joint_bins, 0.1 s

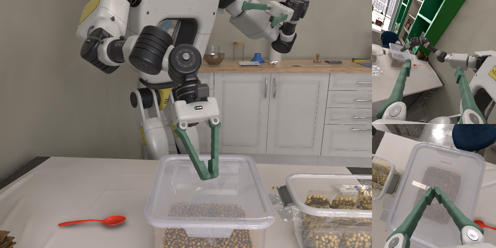R joints 66 30 -24 58 -53 -55 -104, 767 -467 176, 49 -13 -86, -26 -97 0, 0. L joints 43 49 -15 133 -46 18 -83, 415 97 511, 12 -99 -7, -90 -14 42, 124. Torso joints 542. Camera 1242 -904 482, -75 59 -29, 62 78 -1

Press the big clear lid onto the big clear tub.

128 128 128 128 128 128 128 0 128 128 128 128 128 128 128 255 128
